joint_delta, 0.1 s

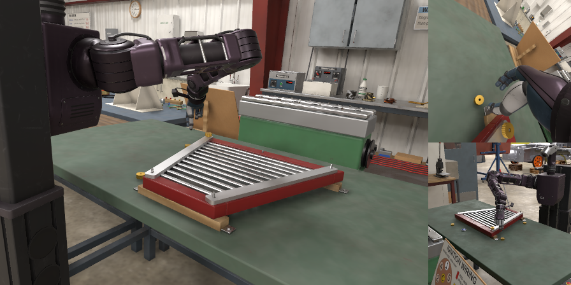R joints 107 44 -122 105 71 -37 43, 541 -113 92, 0 -1 -100, 86 51 0, 37, tips 13 14 104, 19 64 105, 5 64 105, -9 34 55, -18 33 50. Torso joints 651. Base. Camera -447 -582 335, 90 34 -27, 37 -93 7

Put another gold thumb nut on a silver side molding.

R457489503490439510544501t500499500i500500500m500500500r500500500l500500499 B500500500
